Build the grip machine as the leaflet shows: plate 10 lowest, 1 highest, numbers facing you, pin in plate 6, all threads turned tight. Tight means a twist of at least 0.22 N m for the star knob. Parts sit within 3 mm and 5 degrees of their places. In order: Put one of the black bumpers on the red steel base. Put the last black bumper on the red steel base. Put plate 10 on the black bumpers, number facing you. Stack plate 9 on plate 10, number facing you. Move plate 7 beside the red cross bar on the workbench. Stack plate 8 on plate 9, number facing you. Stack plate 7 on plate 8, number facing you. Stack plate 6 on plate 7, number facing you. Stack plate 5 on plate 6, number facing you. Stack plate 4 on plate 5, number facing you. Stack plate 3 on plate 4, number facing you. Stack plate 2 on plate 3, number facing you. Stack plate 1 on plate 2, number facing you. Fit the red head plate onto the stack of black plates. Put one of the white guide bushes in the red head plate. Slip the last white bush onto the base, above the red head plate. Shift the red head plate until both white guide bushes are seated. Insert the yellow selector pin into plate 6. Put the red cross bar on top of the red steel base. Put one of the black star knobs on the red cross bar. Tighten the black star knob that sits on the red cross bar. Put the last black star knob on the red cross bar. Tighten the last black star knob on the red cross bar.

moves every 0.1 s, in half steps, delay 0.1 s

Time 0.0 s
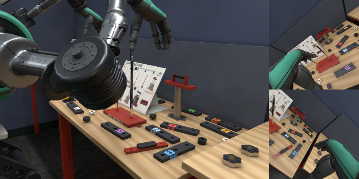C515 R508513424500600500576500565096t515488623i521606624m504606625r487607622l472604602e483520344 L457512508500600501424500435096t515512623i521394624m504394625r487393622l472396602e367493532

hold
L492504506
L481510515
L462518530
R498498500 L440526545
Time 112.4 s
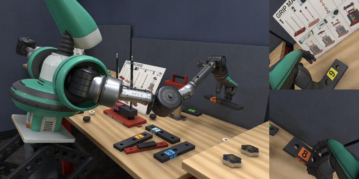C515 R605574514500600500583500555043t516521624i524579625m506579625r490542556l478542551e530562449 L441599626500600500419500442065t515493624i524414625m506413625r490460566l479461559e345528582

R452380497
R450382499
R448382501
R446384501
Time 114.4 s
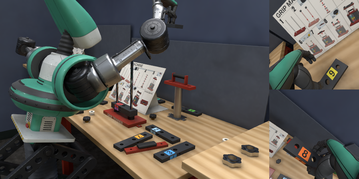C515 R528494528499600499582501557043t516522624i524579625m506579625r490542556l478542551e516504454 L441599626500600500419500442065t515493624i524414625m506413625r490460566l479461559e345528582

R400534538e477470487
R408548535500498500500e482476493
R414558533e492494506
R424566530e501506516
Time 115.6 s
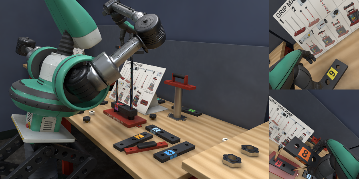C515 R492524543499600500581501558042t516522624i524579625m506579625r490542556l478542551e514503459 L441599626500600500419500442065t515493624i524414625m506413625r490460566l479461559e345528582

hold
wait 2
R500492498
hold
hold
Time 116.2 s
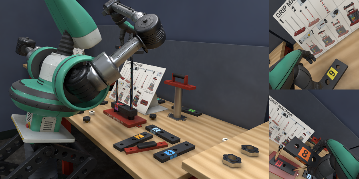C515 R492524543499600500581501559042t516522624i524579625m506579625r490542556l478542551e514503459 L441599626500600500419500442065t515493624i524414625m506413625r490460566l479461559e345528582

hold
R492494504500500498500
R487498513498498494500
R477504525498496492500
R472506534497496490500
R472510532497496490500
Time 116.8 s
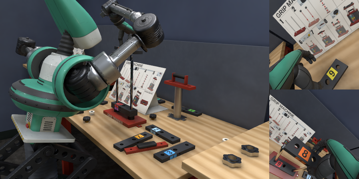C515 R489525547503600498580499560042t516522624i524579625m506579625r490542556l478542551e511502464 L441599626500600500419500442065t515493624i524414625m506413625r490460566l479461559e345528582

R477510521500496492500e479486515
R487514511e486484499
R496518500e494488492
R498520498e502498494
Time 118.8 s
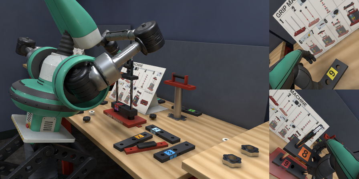C515 R486564551508600497579496561042t516522624i524579625m506579625r490543556l478542551e515510469 L441599626500600500419500442065t515493624i524414625m506413625r490460566l479461559e345528582

R496582500e509524516
R498582498e509526516
R496582498502498500500e509532518
R496580498e507534520
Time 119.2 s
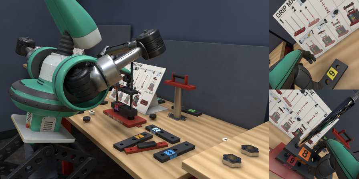C515 R486583551508600497579496562042t515522624i524579625m506579625r490543556l478542551e516516473 L441599626500600500419500442065t515493624i524414625m506413625r490460566l479461559e345528582

R496576498e503532522
R496562500e503526518
R496546500500500500500e499518516
R496526498e499514510
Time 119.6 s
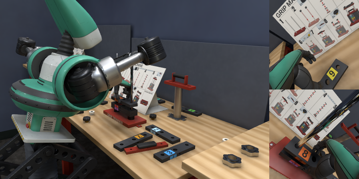C515 R486597551508600497579496562042t515522624i523579625m506579625r490543556l478542551e517522477 L441599626500600500419500442065t515493624i524414625m506413625r490460566l479461559e345528582

R496518498t502525493i499485498m500486497e500510506
R496506500t500509498i500495499m500495499e500502502
Rt500499500i500501500m500501500e500498500
R498498500t500499500i500501500
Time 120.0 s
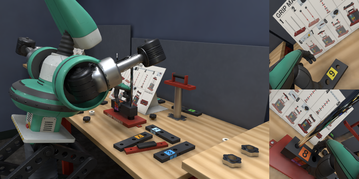C515 R486600551508600498579496562045t515521624i523581625m506581626r490543556l478542551e517523478 L441599626500600500419500442065t515493624i524414625m506413625r490460566l479461559e345528582

Rt500498500i500501500m500501500
Rt501498500i500501500m500501500
Rt501493500i500505500m500505500r500499501l500499501
Rt500487500i500509500m500509499r500500503l501497503
Rt500490500i500507500m500507499r500499504l501498505
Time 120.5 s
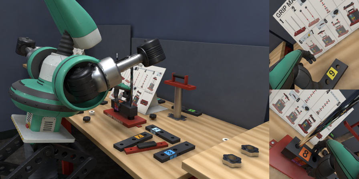C515 R486600551508600497578496562055t515515624i523585625m506585626r490543557l478541551e517523478 L441599626500600500419500442065t515493624i524414625m506413625r490460566l479461559e345528582

Ri500502500m500502500r500497505l500499503
Ri500497500m500497500r500498505l500501504
Ri500496500r500499505l500500503
hold
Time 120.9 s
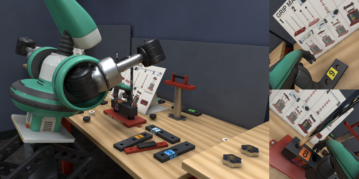C515 R486600551508600497578496562066t515507624i523588625m506588625r490540563l478540556e517523478 L441599626500600500419500442065t515493624i524414625m506413625r490460566l479461559e345528582

Rr500500502l500500502
Rl501500501
hold
Rl501499501
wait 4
R500500500
hold
hold
R496488502
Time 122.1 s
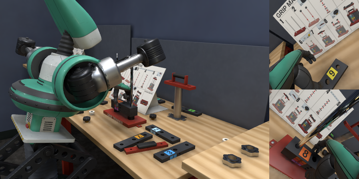C515 R486600551508600497578496562065t515507624i523586625m506587625r490540566l479539560e517523478 L441599626500600500419500442065t515493624i524414625m506413625r490460566l479461559e345528582

R492474504
R480458501
R468450494
R453452479e482468503
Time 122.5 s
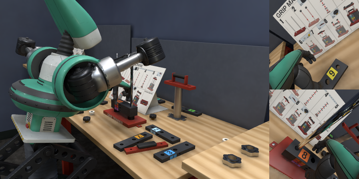C515 R483594551508600498579495562065t515507624i523586625m506587625r490540566l479539560e515520478 L441599626500600500419500442065t515493624i524414625m506413625r490460566l479461559e345528582

R444460463500502502500
R445472445500506502500
R460482428500514502500
R487492413500528502500e503486482
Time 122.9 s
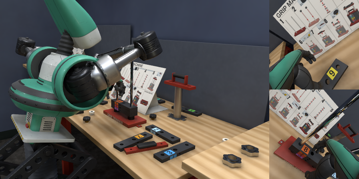C515 R472587543507600498580496559064t515507624i523586625m506587625r490540566l479539560e513515477 L441599626500600500419500442065t515493624i524414625m506413625r490460566l479461559e345528582

R517498405500542502500e512490469
R547488413500554502500e513474449
R570472428500562504500e512464431
R585448447500562504500e501446416
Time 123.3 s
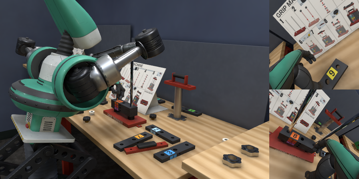C515 R477585525505600498595496531064t515507624i523586625m506587625r490540566l479539560e516510467 L441599626500600500419500442065t515493624i524414625m506413625r490460566l479461559e345528582

R590432459500556502500e499452412
R592420469500550502500e501470416
R595418471500546502500
R599422473500544500500
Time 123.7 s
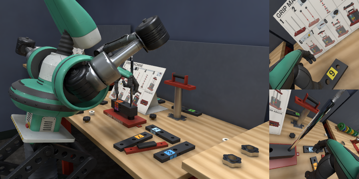C515 R495570516501600498600499493064t515507624i523586625m506587625r490540566l479539560e516504449 L441599626500600500419500442065t515493624i524414625m506413625r490460566l479461559e345528582

R603430472500544500500
R607448476500544500500e504502460
R611470484500544500500e495492474
R614502498502542498500e498498498
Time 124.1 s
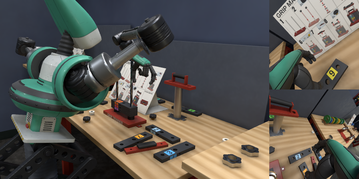C515 R516557511499600499593500463064t515507624i523586625m506587625r490540566l479539560e517503440 L441599626500600500419500442065t515493624i524414625m506413625r490460566l479461559e345528582

R611530512502538498500e509514520
R597556523500532498500e518526539
R582566528500526498500e518530545
R557558525502518498500
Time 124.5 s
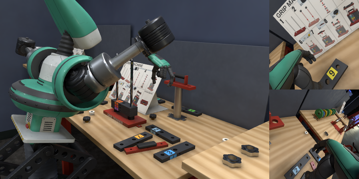C515 R537564514499600499580501441064t515507624i523586625m506587625r490540566l479539560e519508447 L441599626500600500419500442065t515493624i524414625m506413625r490460566l479461559e345528582

R537542518502510498500
R519522509
hold
hold
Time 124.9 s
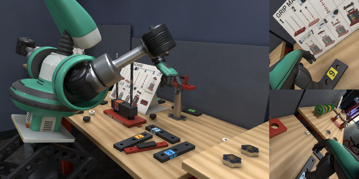C515 R544572517500600500576500435064t515507624i523586625m506587625r490540566l479539560e521511450 L441599626500600500419500442065t515493624i524414625m506413625r490460566l479461559e345528582

R500500500
R500498500 L500498500
R500490500e506506498 L500490500
R498474498500502498500e510510493 L500476500e498476498
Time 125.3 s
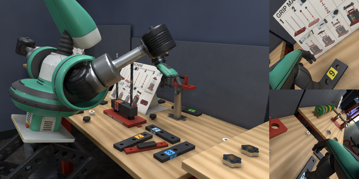C515 R544571517500600500576500435064t515507624i523586625m506587625r490540566l479539560e521511450 L441599626500600500419500442065t515493624i524414625m506413625r490460566l479461559e345528582

R498460496502502498500e510506493 L498460498502500498500e496462498
R498452496e508498494 L498450498e494458498
R500444496e502490496 L498442498e494458500
R500454498e500488500 L498454498e496464504
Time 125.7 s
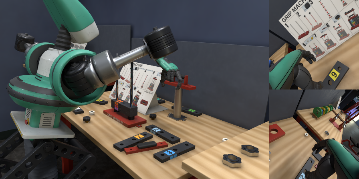C515 R544562517501600501576500435064t515507624i523586625m506587625r490540566l479539560e523511449 L441589626501600501419501442065t515493624i524414625m506413625r490460566l479461559e344519582

R500458500e496482500 L500456500e496466504
R500460500e494478500 L500458502e496468504
R500460500e494478500 L500458500e496468504
R500460500e492474500 L500458500e496468504
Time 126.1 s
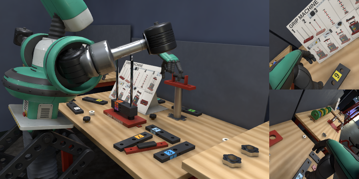C515 R544552517501600501576500435064t515507624i523586625m506587625r490540566l479539560e522506449 L441580626501600501419501442065t515493624i524414625m506413625r490460566l479461559e343512583

R500458500e490466501 L500456498e496466502
R500458500e488462501 L500460498e498468502
R500462500e490466501 L500462500e498472502
R500464500e490468501 L500462502e498472502
